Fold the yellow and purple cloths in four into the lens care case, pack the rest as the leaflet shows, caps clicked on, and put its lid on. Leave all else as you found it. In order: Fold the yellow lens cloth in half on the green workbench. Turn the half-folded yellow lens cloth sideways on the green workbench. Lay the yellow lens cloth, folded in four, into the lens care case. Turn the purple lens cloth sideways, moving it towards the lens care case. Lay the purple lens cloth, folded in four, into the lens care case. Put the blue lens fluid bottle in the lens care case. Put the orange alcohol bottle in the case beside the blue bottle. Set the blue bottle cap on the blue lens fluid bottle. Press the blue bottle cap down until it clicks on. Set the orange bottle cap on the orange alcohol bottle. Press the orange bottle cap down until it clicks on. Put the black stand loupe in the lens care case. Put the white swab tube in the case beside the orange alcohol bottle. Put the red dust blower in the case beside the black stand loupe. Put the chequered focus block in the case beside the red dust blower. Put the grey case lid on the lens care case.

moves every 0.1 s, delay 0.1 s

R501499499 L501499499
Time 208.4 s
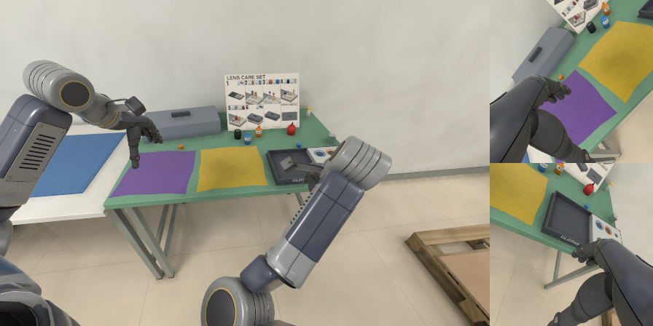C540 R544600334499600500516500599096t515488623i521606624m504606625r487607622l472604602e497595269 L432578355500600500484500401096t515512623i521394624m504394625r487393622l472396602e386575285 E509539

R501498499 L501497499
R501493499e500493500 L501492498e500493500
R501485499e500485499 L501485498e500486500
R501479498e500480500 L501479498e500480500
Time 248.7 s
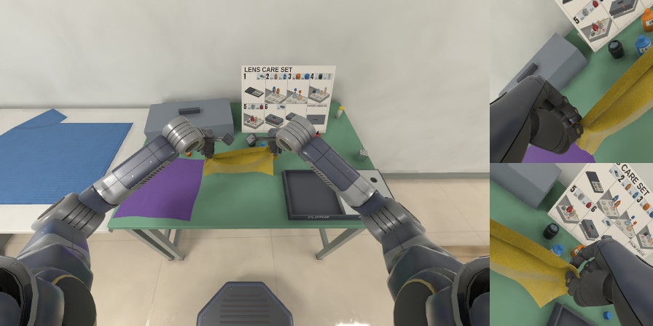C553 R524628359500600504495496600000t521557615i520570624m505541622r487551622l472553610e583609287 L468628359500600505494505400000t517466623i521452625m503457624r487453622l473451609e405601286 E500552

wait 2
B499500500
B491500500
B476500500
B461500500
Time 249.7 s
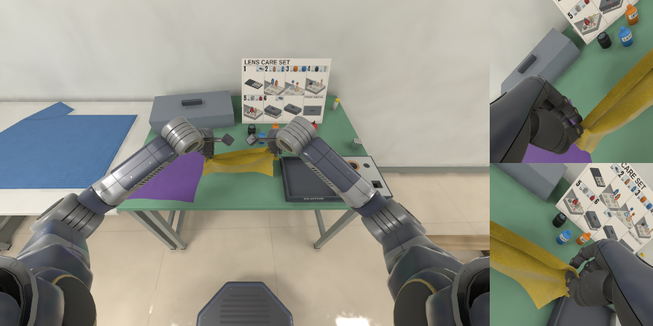C552 R524627358500600505495495600000t521557615i520570624m505541622r487551622l472553610e584609287 L468628359501600506494506400000t517466623i521452625m503457624r487453622l473451609e404602287 E500552

hold
hold
hold
hold
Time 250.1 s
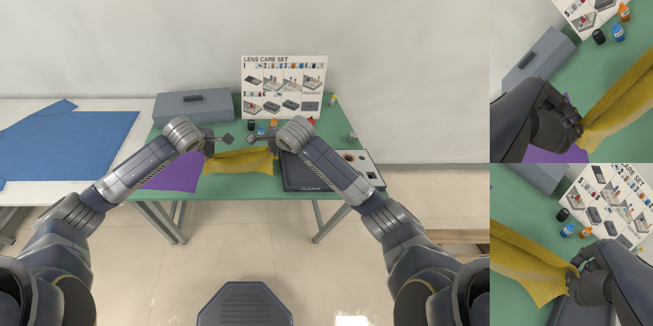C553 R524628360500600504495496600000t521557615i520570624m505541622r487551622l472553609e583609288 L468628360500600505494505400000t517466623i521452625m503457624r487453622l473451609e405601288 E500552

hold
hold
hold
R501501501500501500500
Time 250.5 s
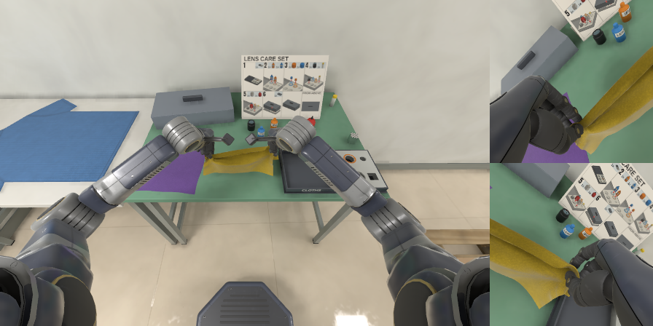C553 R524628359500600505495496600000t521557615i520570624m505541622r487551622l472553609e583609287 L468628359500600505494505400000t517466623i521452625m503457624r487453622l473451609e404601287 E500552

hold
R500500500
hold
R500498496 L500499496
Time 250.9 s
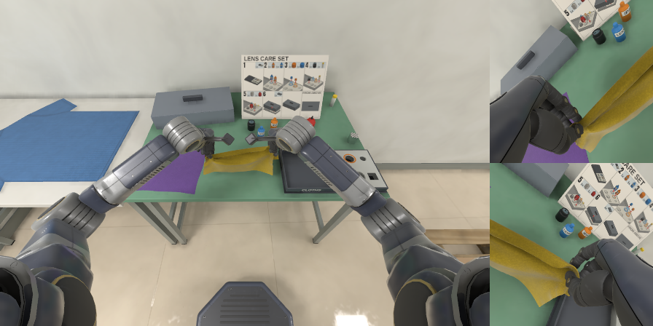C553 R524628359500600504495496600000t521557615i520570624m505541622r487551622l472553609e583609286 L468629359500600505494505400000t517466623i521452625m503457624r487453622l473451609e405601286 E500552

R500499493 L500499493
R501500491 L500500490
R501500488 L500500488
R500500485 L500500485
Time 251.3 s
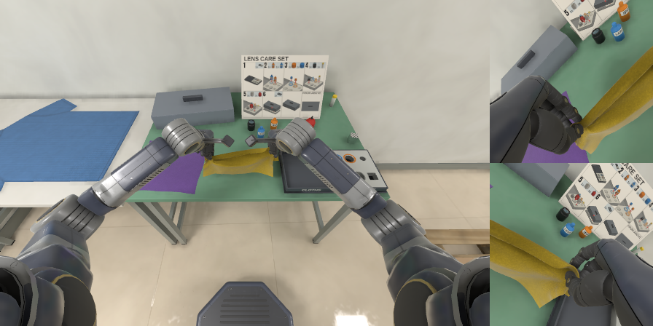C553 R524628357500600504495496600000t521557615i520570624m505541622r487551622l472553609e584610285 L468629357500600505494505400000t517466623i521452625m503457624r487453622l473451609e404602285 E500552

R499500483 L499500483
R500501483 L499501483
R500501484 L500501483
R500502483 L500501483e496503493
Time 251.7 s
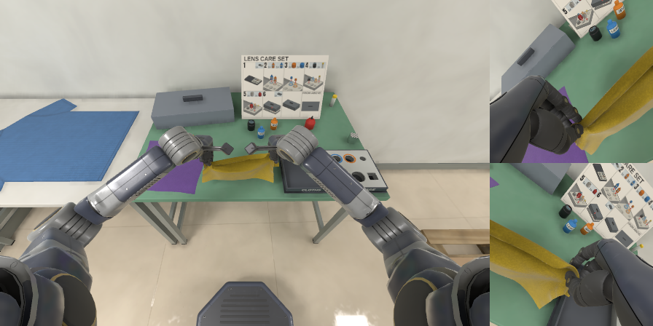C553 R524628350500600505495495600000t521557615i520570624m505541622r487551622l472553609e584613282 L468629350501600505494505400000t517466623i521452625m503457624r487453622l473451609e403605282 E500552

R500502484 L500502484e496502493
R500502485501500501500 L500502485
R500503485e503505490 L500502485
R501503485500500500500 L500502485
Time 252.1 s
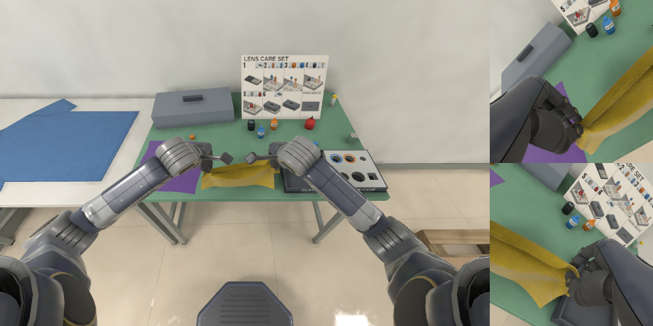C553 R524630343500600506495494600000t521557615i520570624m505541622r487551622l472553609e585616276 L468630343501600505494505400000t517466623i521452625m503457624r487453622l473451609e401607277 E500552

R501503486 L500503486
R500504486 L500504486
R500504486 L500504486
R500506486 L500505486
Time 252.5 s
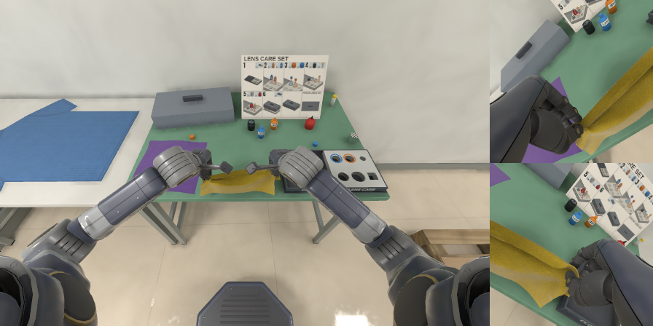C553 R524631338500600505495495600000t521557615i520570624m505541622r487551622l472553609e585618273 L468631338501600505494505400000t517466623i521452625m503457624r487453622l473451609e401609274 E500552

R500508486 L500508485
R500510485 L500510486e497504488
R500511487 L500512487
R500512490 L500512489
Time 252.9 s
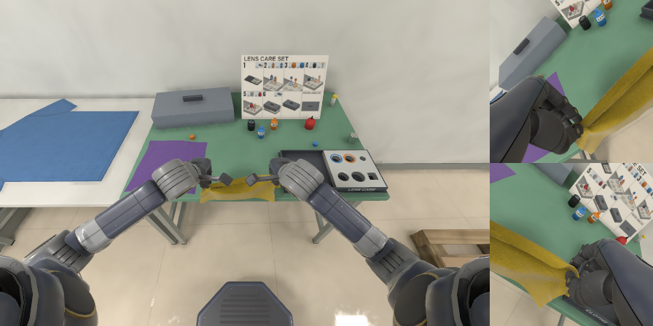C553 R523635332500600505495495600000t521557615i520570624m505541622r487551622l472553609e585622266 L468635332501600505495505400000t517466623i521452625m503457624r487453622l473451609e400612269 E500552

R501513493 L500512493
R501513496e502503489 L500513497
R501514499e502501492 L500515500
R500515502e501502493 L500515502
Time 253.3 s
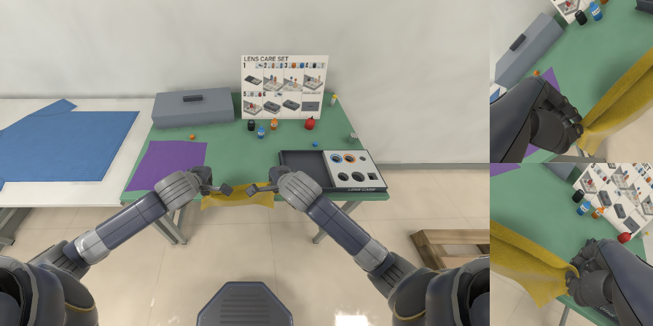C553 R524642329500600505495495600000t521557615i520570624m505541622r487551622l472553609e585624259 L468642329500600505494505400000t517466623i521452625m503457624r487453622l473451609e400614263 E500552

R500515504 L500515503
R500514505 L500514504
R500512505 L500511506
R500509507 L500509507
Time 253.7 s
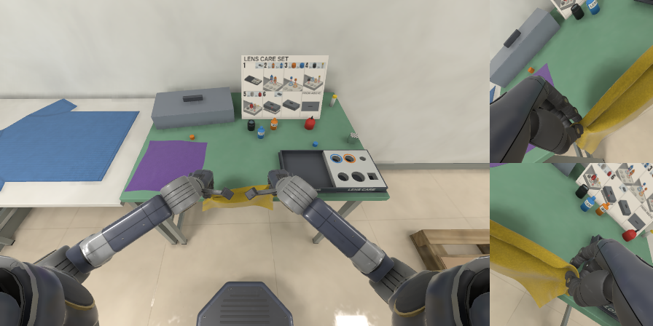C553 R523648331500600505495495600000t521557615i520570624m505541622r487551622l472553609e584625257 L468648331500600505494505400000t517466623i521452625m503457624r487453622l473451609e400615262 E500552

R501507510 L500507510
R501506512499500500500 L500505512
R500505514 L500504514500500500500
R500504515 L500505515499500500500e502496513
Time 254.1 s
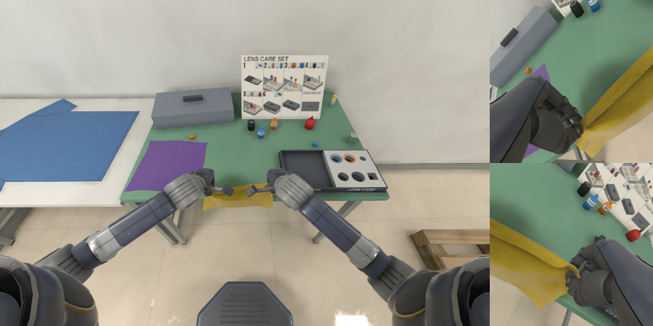C553 R524651335500600504495496600000t521557615i520570624m505541622r487551622l472553609e584625259 L468651335500600505494505400000t517466623i521452625m503457624r487453622l473451609e401615263 E500552

R500504515 L500505515
R500505514499500500500 L500505514
R501506513 L500506513499500500500
R501506513499500500500 L500506513
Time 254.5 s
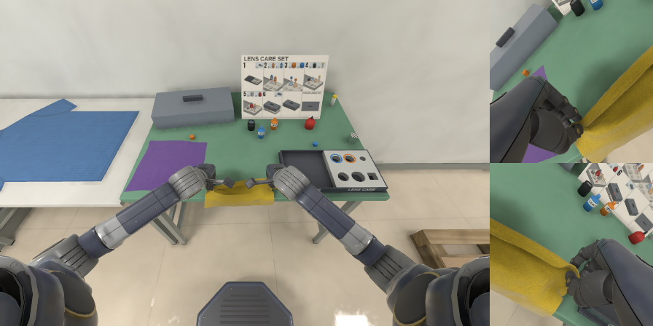C553 R523654342500600503495497600000t521557615i520570624m505541622r487551622l472553609e583623264 L468654342500600503494503400000t517466623i521452625m503457624r487453622l473451609e403614268 E500552

R500506513e501494513 L500506513499500500500
R500506512499500500500 L500506512
R500506511 L500506511499500501500
R500505509499500500500 L500505509
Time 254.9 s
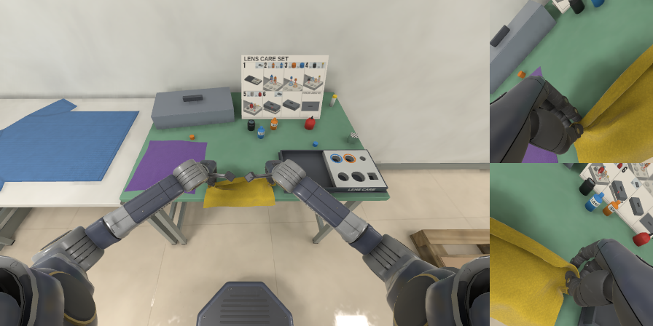C553 R523657348500600501495499600000t521557615i520570624m505541622r487551622l472553609e583621270 L468657348500600501494501400000t517466623i521453625m503457624r487453622l473451609e404613272 E500552

R501504507 L500504507
R501502504 L500502504
L499501501500500500500
hold
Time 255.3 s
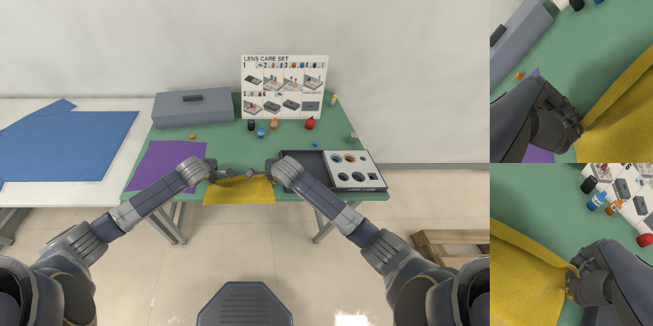C553 R524659352500600500495500600000t521557615i520570624m505541622r487551622l472553609e583620272 L468659352500600500494500400000t517466623i521453625m503457624r487453622l473451609e406613275 E500552

hold
R500500499
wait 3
R500499500 L500499500
R500500502 L500500501
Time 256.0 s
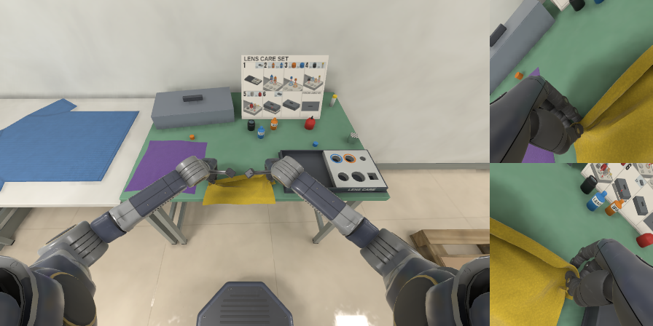C553 R523659352500600500495500600000t521557615i520570624m505541622r487551622l472553609e582620272 L468659352500600500494500400000t517466623i521453625m503457624r487453622l473451609e406613275 E500552

R501501503 L500501503
R501501503500500501500 L500501504
R500501503 L500500503499500499500
R500500502 L500500502
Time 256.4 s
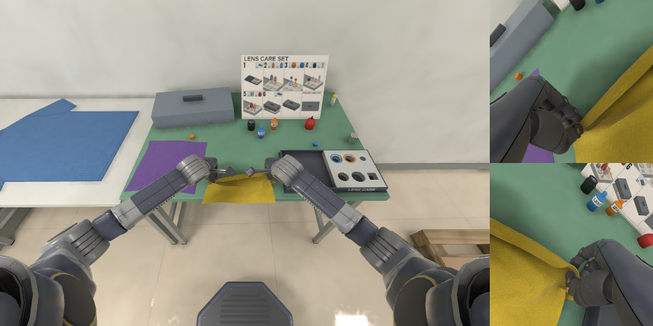C553 R524660353500600500495500600000t521557615i520570624m505541622r487551622l472553609e582620273 L468660354500600500494500400000t517466623i521452625m503457624r487453622l473451609e406612276 E500552

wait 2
R500500499
hold
Rt498504498i500495499m500497498 Lt502473489
R501499501t497501500i500497500m500498499 L500499500t501478493i498513494m501502498r500498500l499498500
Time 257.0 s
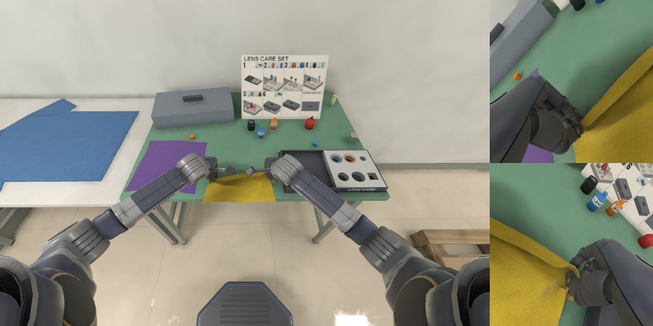C553 R523660354500600500495500600000t521557615i520570624m505541622r487551622l472553609e582619273 L468660354501600499494499400000t517466623i521452625m503457624r487453622l473451609e406612276 E500552

R501498502t497500500i500498500m500498499 L500499501t500489498i500499499m501493500r500493500l500495500
R500498502t495495503i500496500m499503500r500502500l500502500 L500499502501500501500t498499501i499490501m500486502r500491500l499488500
R500499502t495483507i500494501m500512502r500508500l499507500 L500498502t498499501i499491500m501488501l500492500
R501499502t495476508i501493501m500517503r500511500l500508500 L500498502t498506502i498487500m501485501r500492500l500491500e499496505
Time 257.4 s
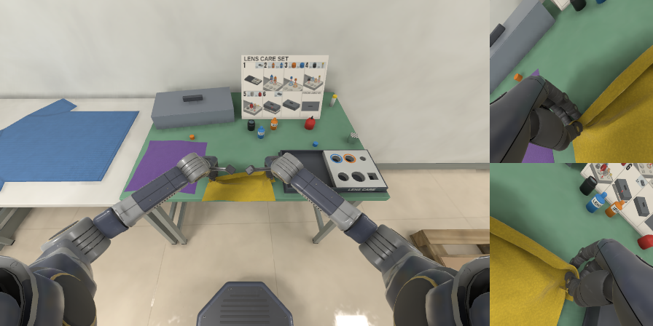C553 R523660355500600500495500600000t520555617i520569625m504542622r487552622l472554609e582619274 L468660355500600500495500400002t516463623i521446625m504447625r487446622l472443609e407612277 E500552

R500498501t495477507i501494500m500515502r500510500l501509500 L500499502t499504501i499492500m500494500r500494500
R500498501t495478504i500498500m500517501r500508500l500508500 L500499501t500507500i499493500m500493500r500491500l500492500
R500499502t498492501m500509501r500504500l501506500 L501498501t500503500i500498500m500498500r500495500l500496500
R500499502t500495500i500504500m500508501r500505500l500507500 L501498502t500506500i501496500m500495500r500494500l500494500
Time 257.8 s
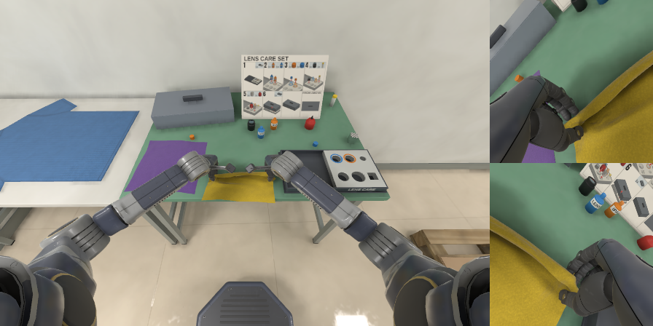C553 R524659356500600500495500600020t515528625i521563625m504562624r487564622l472564609e582618275 L468659356500600500495500400018t515469625i520436625m504437625r487437622l472435609e406611278 E500552

R500498502500500499500t501500500i500504500l500504500 L500499502t500503500i501498500m500497500
R500498502t501497500i500506500m500505500r500505500l500506500 L499499502t500506500i500495500m500495500r500494500l500494500
R500499501 Lr500496500
R501499500 L500499500
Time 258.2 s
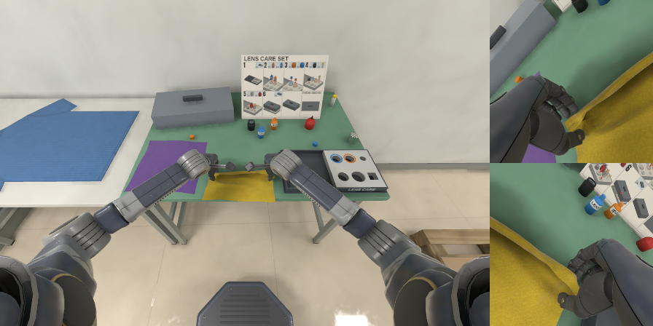C553 R524659357500600500495500600028t515526625i521568625m504569625r487569622l472571610e582618277 L468659358500600500495500400028t515474625i521432625m504432625r487431622l472429609e407610279 E500552

Li500499500
hold
hold
R500494500501500500500t500497500i500502500m500502500r500502500l500502500 L500494500501500500500t500502500i500498500m500498500r500498500l500498500
R500489501t500496500i500503500m500503500r500504500l500503500 L500488500502500500500t500504500i500496500m500496500r500496500l500496500
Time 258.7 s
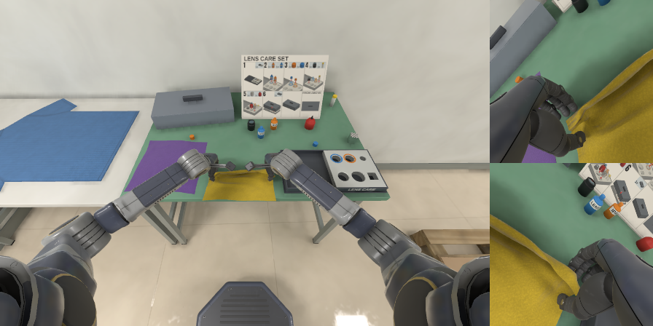C553 R524659358500600500495500600031t515524624i521570626m504570625r487570622l472573610e582618277 L468659358500600500495500400031t515476625i521430625m504430625r487430622l472427609e407610279 E500552

R500484500502500501500t500494500i500505500m500505500r500505500l500505500e503494505 L500483500502500500500t500505500i500495500m500495500r500495500l500495500
R499481500503500501500r500504500 L501481500502500500500m500496500
R500487499 L501487500e506507497
Le515520490
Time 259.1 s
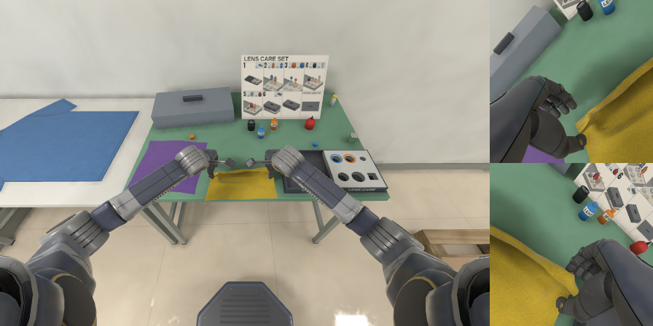C553 R524652358500600503495497600041t515519624i521575626m504575625r487575622l472578610e583616278 L468652359500600503494503400041t515481625i521425625m504425625r487425622l472422609e407611279 E500552

Le520523487
Le522522486
Le522519487
R500500499 Le522517489
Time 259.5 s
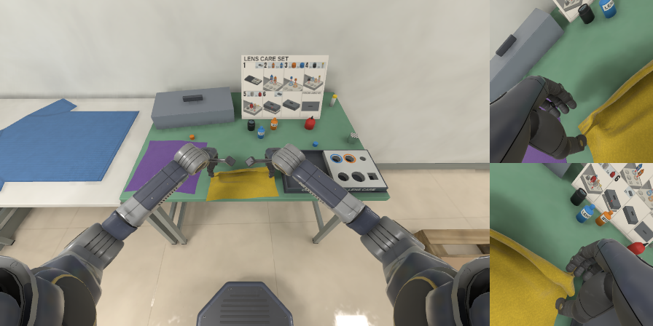C553 R524651358500600503495497600042t515518624i521575626m504575625r487576622l472578610e583616278 L468651359500600503494503400042t515481625i521425625m504425625r487424622l472422609e414618274 E500552

Le522515489
Le522513490
Le521511491
Re495505498 Le516508494
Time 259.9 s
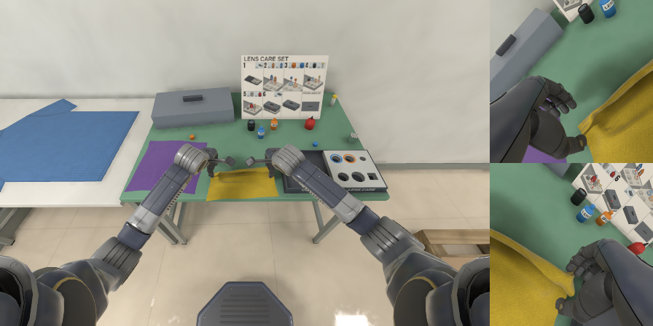C553 R524652358500600503495497600042t515518624i521575626m504575625r487576622l472578610e583616278 L468652359500600503494503400042t515481625i521425625m504425625r487424622l472422609e424625269 E500552

Re485514491
Re478518487
Re477517487
Re477515488
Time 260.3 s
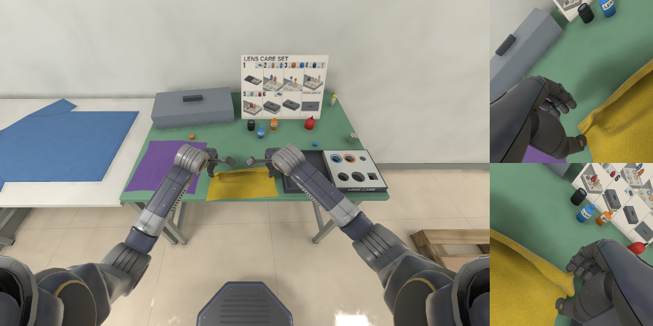C553 R523652358499600503495497600042t515518624i521575626m504575625r487576622l472578610e577621274 L468652359500600503494503400042t515481625i521425625m504425625r487424622l472422609e428627267 E500552

Re477513489
Re477511490
Re478509491
Re480507492
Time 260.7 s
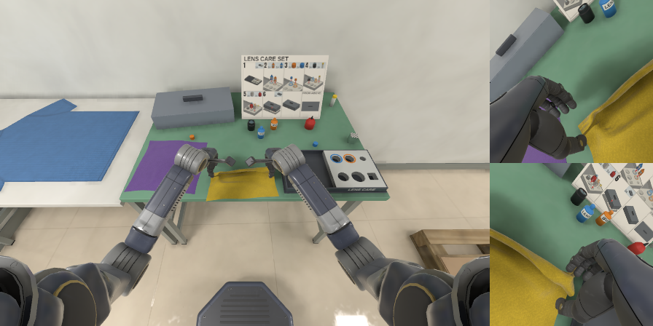C553 R524652358500600503495497600042t515518624i521575626m504575625r487576622l472578610e565628268 L468651359500600503494503400042t515481625i521425625m504425625r487424622l472422609e428627267 E500552

Re481506493
Re481505494
Re482504495
Re483503495
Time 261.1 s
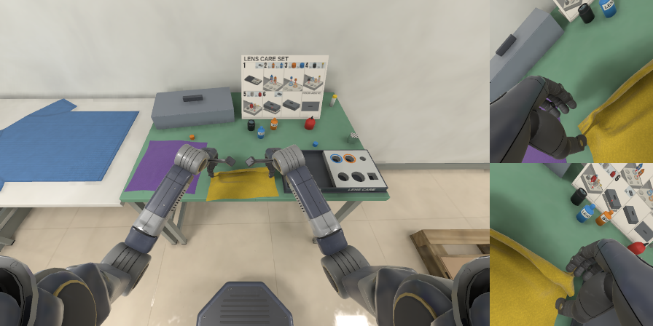C553 R524652358499600503495497600042t515518624i521575626m504575625r487576622l472578610e559630265 L468651359500600503494503400042t515481625i521425625m504425625r487424622l472422609e428627267 E500552

Re483502496
Re484502496
Re484501497
Re484500497
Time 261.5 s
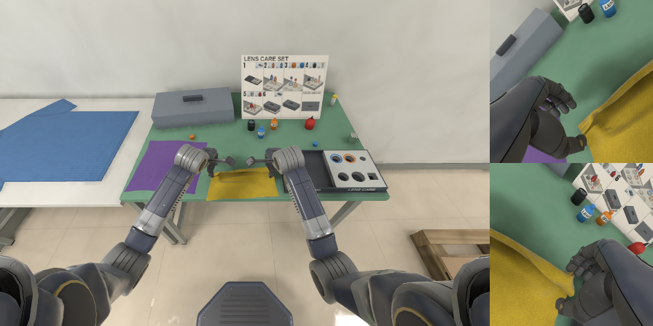C553 R524651358499600503495497600042t515518624i521575626m504575625r487576622l472578610e551631263 L468651359500600503494503400042t515481625i521425625m504425625r487424622l472422609e428627268 E500552

Re485500497
Re485500497
Re484499497
Rt500499500i500501500m500501500r500501500l500501500e484498498 Lt500501500i500499500m500499500r500499500l500499500
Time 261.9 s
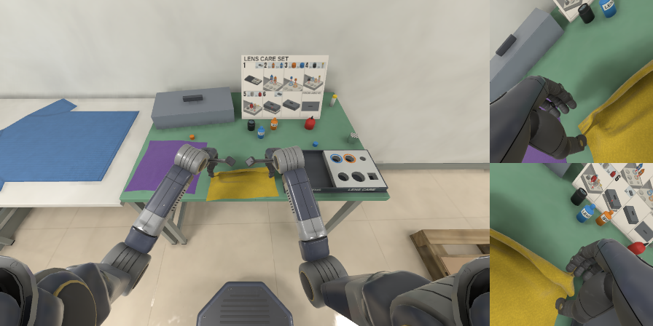C553 R524652358499600503495497600042t515518624i521575626m504575625r487576622l472578610e544631261 L468651359500600503494503400042t515481625i521425625m504425625r487424622l472422609e428627268 E500552

R500496498501500500500t500496500i500504500m500504500r500504500l500504500 L500496498502500500500t500504500i500496500m500496500r500496500l500496500
R500491498503500500500 L500490498504500500500
R501490495507500500500 L500490495507500500500
R501493491511500500500 L500494490511500499500
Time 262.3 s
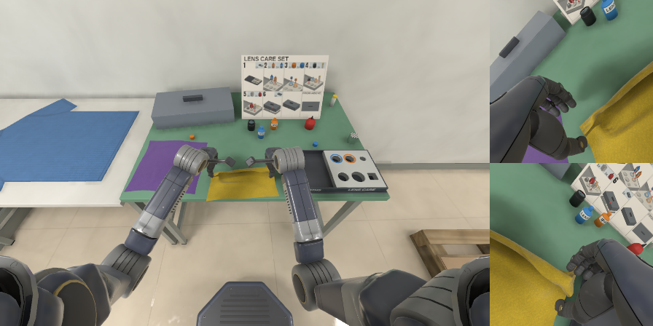C553 R524649358499600507495493600049t515515624i521579626m504579625r487579622l472581610e541632258 L468649358500600508494508400048t514485625i521421625m504421625r487421622l472419609e428629264 E500552

R500495485513500501500 L499496484513500499500
R500496480514500501500 L499496480513500499500
R501497476514500501500 L499498476513500499500
R501498474513500501500 L498498475513500500500
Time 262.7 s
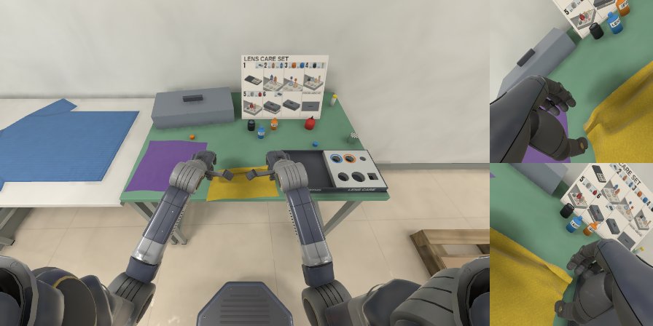C553 R524647352499596527495473596050t515514624i521579626m504579625r487580622l472582610e549635242 L468647352502596527495527404049t514485625i521421625m504421625r487420622l472418609e439635243 E500552

R500499474513500501500 L499498475514500500500
R501500475513500501500 L499499475514500499500
R501501476513500501500 L498501475513500499500
R501501478514500500500 L497502477513500500500
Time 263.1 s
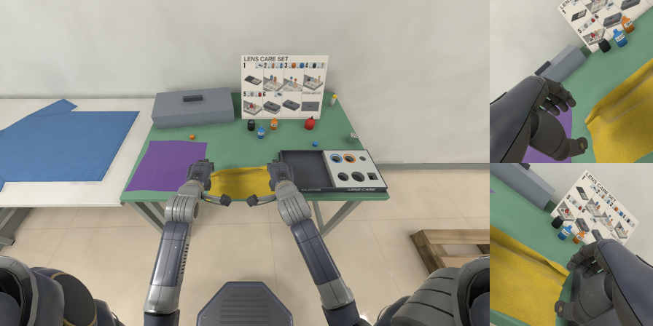C553 R524647342498589546496454589050t515514624i521579626m504579625r487580622l472582610e560633225 L467646342503589546495546411049t514485625i521421625m504421625r487420622l472418609e461630218 E500552

R500504478514500500500e522489470 L496505477513500500500
R500506477513500501500 L496507477513500499500
R500508478512500501500 L496509478513500499500
R500511480512501501500e512489481 L495510480512499499500
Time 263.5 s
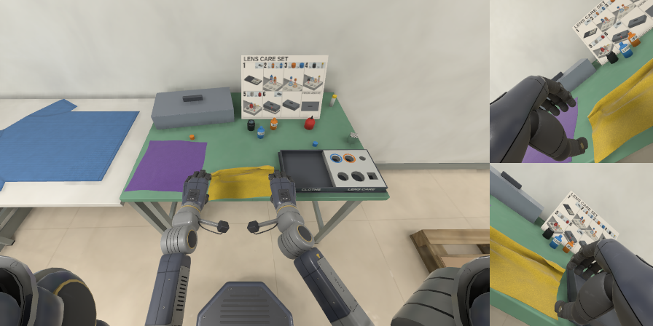C553 R524648333497578563496437578050t515514624i521579626m504579625r487580622l472582610e567627211 L465648333504578563495563423049t514485625i521421625m504421625r487420622l472418609e457623202 E500552

R500512482512500501500e519491492 L495511483512499500500
R500512486513500501500e521494502 L497513487513500500500
R500513491512500501500 L499514491511500499500
R499514496509499501500 L499515495508500499500
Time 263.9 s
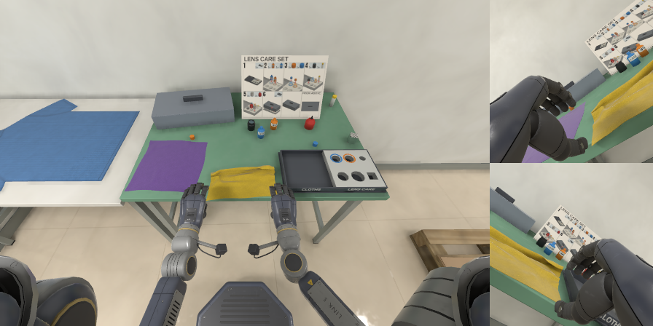C553 R524654326497565576497424565050t515514624i521579626m504579625r487580622l472582610e575625211 L464653327504564576496577436049t514485625i521421625m504421625r487420622l472418609e447621198 E500552

R500516499506500501500 L500516499505500500500
R500518500504500500500 L500518500504500500500
R500517500502500500500 L500518499503500500500
R500514499501500500500 L500514499
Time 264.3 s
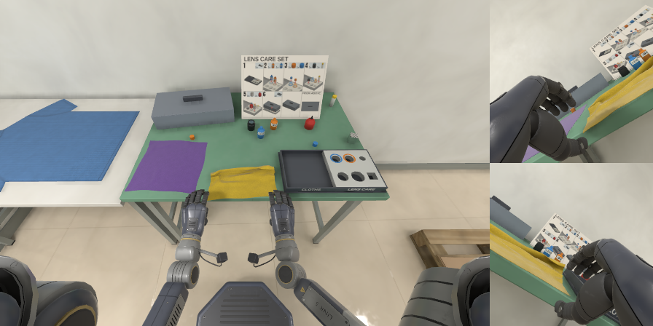C553 R524660326496558581497419558050t515514624i521579626m504579625r487580622l472582610e576626214 L464660326504558581497581442049t514485625i521421625m504421625r487420622l472418609e445623200 E500552

R499509499501500500500 L500509500501500500500
L500504500
hold
hold
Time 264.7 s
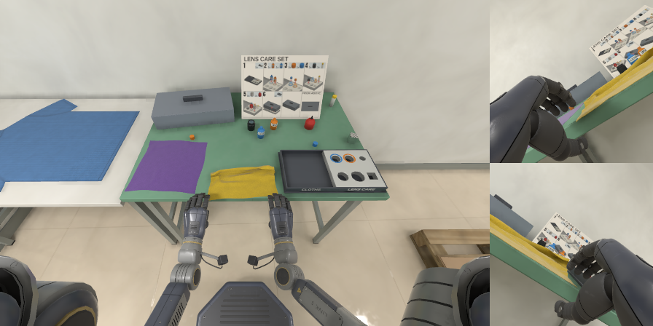C553 R524664326496557582497418557050t515514624i521579626m504579625r487580622l472582610e576627216 L464664326504557582497582443049t514485625i521421625m504421625r487420622l472418609e444624202 E500552

R501500502 L501499501
R502500505 L502500502
R502500507 L502500504
R502501508 L503501506
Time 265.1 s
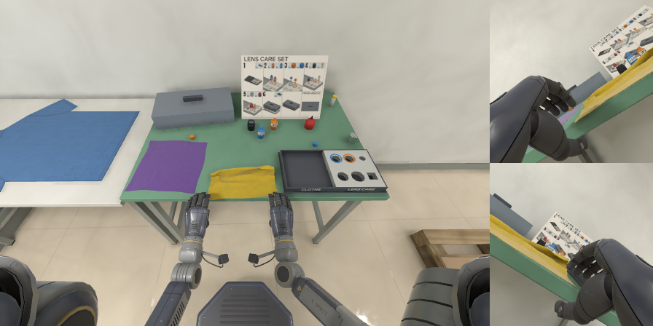C553 R525664328496557582497418557050t515514624i521579626m504579625r487580622l472582610e575627217 L464664328504557582497582443049t514485625i521421625m504421625r487420622l472418609e445625203 E500552

R502501509 L503502507499500500500
R502502509 L503502507
R502502508 L503501506
R502502507 L503502506
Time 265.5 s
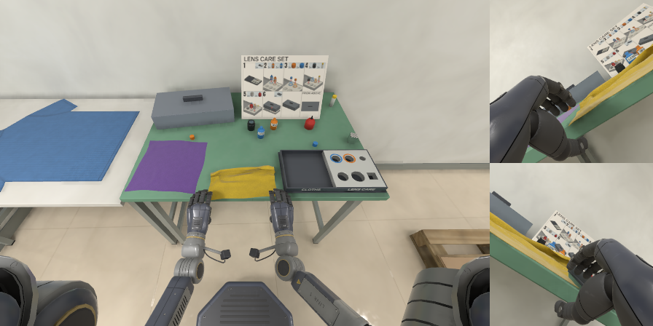C553 R526665332496557582497418557050t515514624i521579626m504579625r487580622l472582610e574628218 L466665330504558582497582443049t514485625i521421625m504421625r487420622l472418609e446626205 E500552

R502503506 L503503506
R502504504 L503503506
R501505503 L502503506
R501507502 L501504505
